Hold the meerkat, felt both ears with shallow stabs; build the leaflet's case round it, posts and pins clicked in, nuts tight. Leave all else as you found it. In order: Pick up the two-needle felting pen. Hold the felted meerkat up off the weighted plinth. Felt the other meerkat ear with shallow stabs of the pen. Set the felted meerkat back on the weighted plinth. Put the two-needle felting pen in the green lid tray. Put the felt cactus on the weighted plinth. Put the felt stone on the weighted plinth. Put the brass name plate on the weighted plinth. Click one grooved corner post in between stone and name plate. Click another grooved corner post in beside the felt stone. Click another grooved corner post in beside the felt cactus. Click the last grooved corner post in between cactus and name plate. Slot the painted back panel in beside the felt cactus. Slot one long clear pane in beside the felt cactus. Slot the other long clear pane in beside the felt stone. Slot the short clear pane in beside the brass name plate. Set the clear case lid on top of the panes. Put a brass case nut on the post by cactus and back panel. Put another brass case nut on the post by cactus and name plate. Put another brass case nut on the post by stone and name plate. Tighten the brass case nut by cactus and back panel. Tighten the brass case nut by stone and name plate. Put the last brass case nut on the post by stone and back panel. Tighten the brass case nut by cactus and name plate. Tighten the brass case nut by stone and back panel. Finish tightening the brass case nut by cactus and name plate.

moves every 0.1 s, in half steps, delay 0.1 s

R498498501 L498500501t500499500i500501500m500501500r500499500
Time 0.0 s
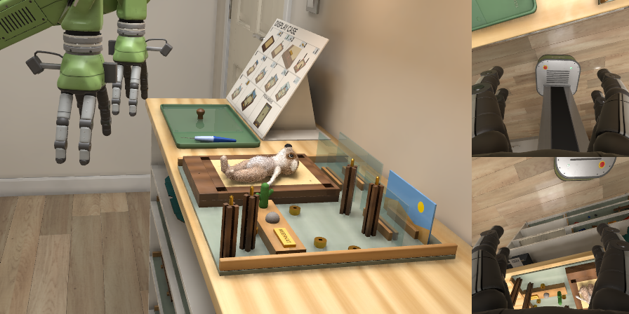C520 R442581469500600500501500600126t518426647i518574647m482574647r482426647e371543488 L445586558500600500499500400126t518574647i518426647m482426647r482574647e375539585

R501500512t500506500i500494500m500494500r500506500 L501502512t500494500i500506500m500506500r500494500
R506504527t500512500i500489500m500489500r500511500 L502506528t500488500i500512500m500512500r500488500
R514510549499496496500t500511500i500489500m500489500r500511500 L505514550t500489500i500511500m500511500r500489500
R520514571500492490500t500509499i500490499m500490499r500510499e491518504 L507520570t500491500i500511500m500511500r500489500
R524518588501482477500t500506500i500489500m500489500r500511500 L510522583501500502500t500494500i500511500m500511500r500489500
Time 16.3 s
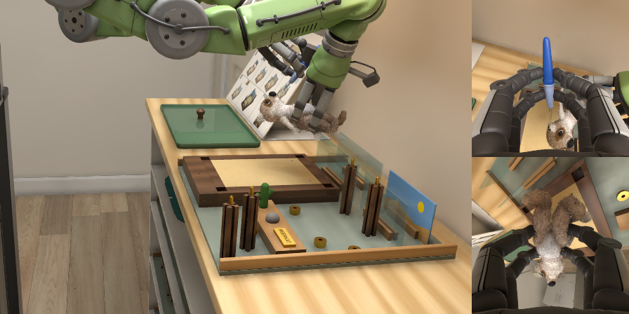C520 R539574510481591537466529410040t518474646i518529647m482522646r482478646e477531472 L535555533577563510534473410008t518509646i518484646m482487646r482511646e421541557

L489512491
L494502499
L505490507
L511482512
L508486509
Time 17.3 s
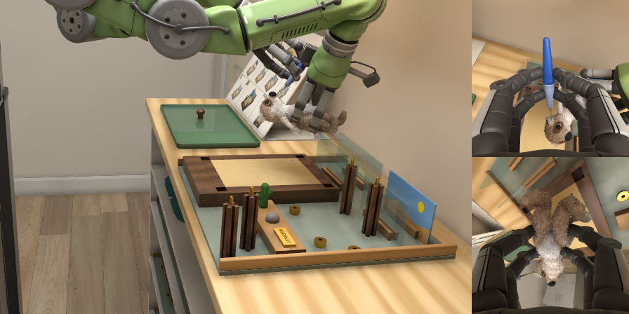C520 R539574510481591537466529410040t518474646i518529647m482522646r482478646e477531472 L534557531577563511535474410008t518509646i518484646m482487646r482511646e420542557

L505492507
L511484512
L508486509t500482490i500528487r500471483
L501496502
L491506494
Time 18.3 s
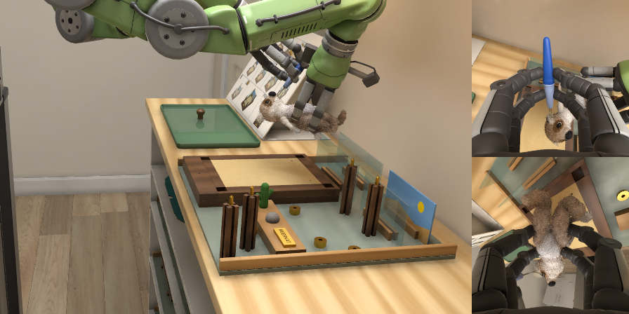C520 R539573510481591537466529410040t518474646i518529647m482522646r482478646e477531472 L533557531577563511535474410008t518509646i518484646m482487646r482511646e420542557

L508486509
L499494503
L488506493
L484514487
L487510492
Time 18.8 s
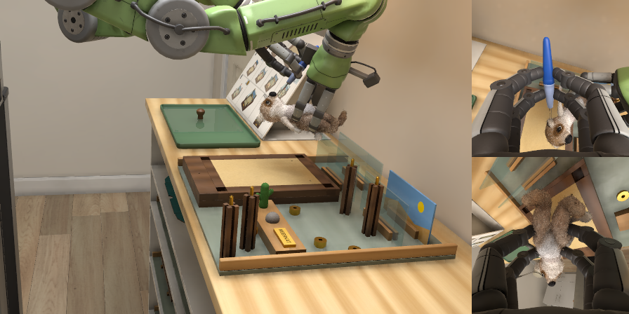C520 R540574510481591537466529410040t518474646i518529647m482522646r482478646e477531472 L534556532577563511535474410008t518509646i518484646m482487646r482511646e421542557

L494502499
L505492507
L512484511
L508486509
L499496503
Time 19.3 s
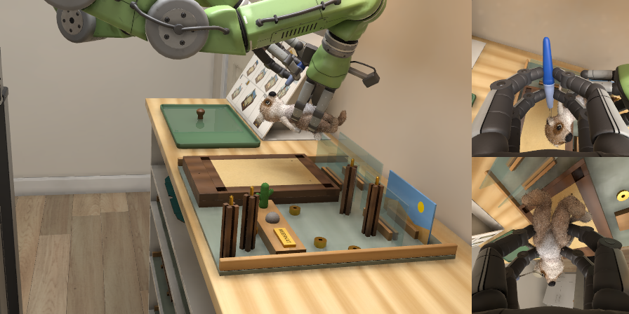C520 R539574510481591537466529410040t518474646i518529647m482522646r482478646e477531472 L535555532577563511535474410008t518509646i518484646m482487646r482511646e421542557

L489506495
L485514489
L487510492
L494502499
L505492507
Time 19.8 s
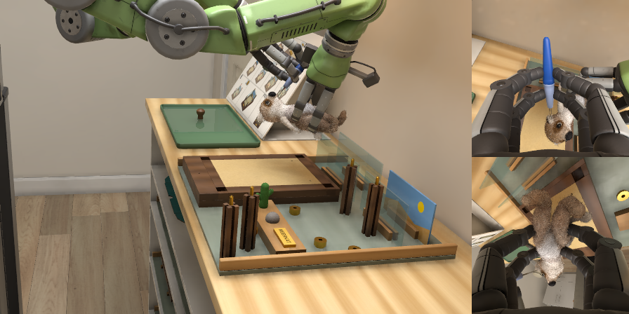C520 R539573510481591537466529410040t518474646i518529647m482522646r482478646e477531472 L533557531577563511535474410008t518509646i518484646m482487646r482511646e420542557

L512484511
L511490512
L504502509
L493512500
L484516491
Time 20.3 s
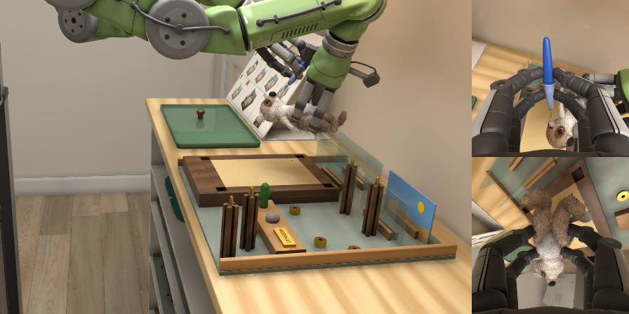C520 R540574510481591537466529410040t518474646i518529647m482522646r482478646e477531472 L536556533577563511535474410008t518509646i518484646m482487646r482511646e421542557

L487510492
L496500498
L505490507
L512484511
L507488507
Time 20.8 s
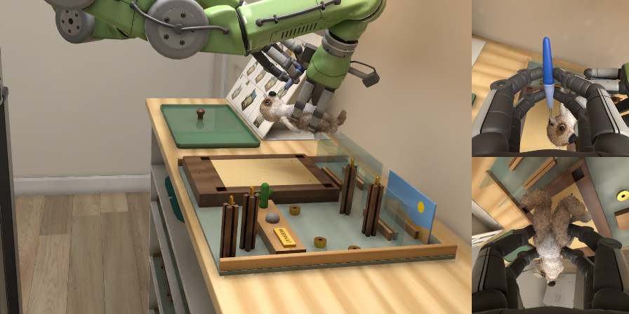C520 R539574510481591537466529410040t518474646i518529647m482522646r482478646e477531472 L534557533577563511535474410008t518509646i518484646m482487646r482511646e420542557

hold
L489506495
L483514490
L487510492
L496500498
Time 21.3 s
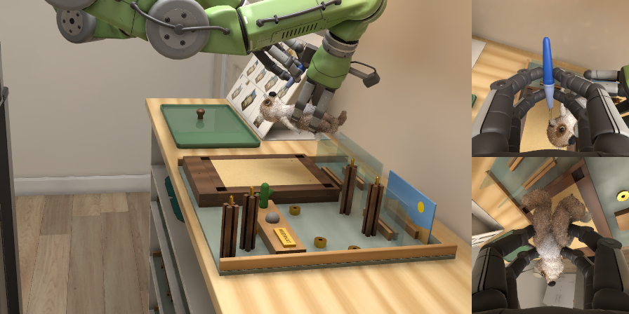C520 R539574510481591537466529410040t518474646i518529647m482522646r482478646e477531472 L534558532577563511535474410008t518509646i518484646m482487646r482511646e420542557

L506490505
L512482511
L508486509
hold
hold
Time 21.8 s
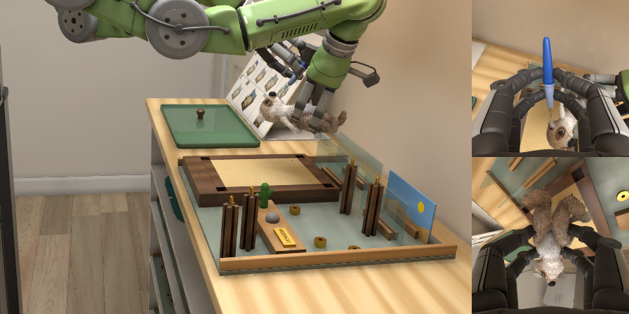C520 R540574510481591537466529410040t518474646i518529647m482522646r482478646e477531472 L536556533577563511535474410008t518509646i518484646m482487646r482511646e421542557

hold
hold
L497500499499500498500
L496502498499500496500
L489508495
